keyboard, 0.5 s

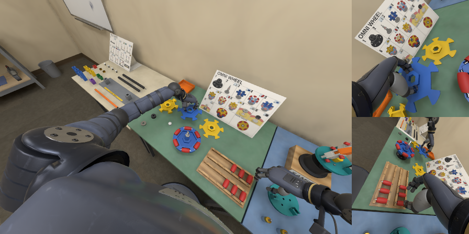R 358 545 59, 0 100 0, -55 0 83, 30, tips 15 24 124, 24 70 125, 7 69 125, -10 40 66, -21 39 60. L 96 609 501, 1 100 0, -93 1 -36, 43, tips 15 -18 124, 23 -76 126, 6 -76 125, -10 -40 60, -21 -41 54. Base. Camera 1522, 0 81 58, 100 0 0

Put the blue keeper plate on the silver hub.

L> a15 r74 s91 q1 x15 ring 0 -1 -2 little 0 -1 -2
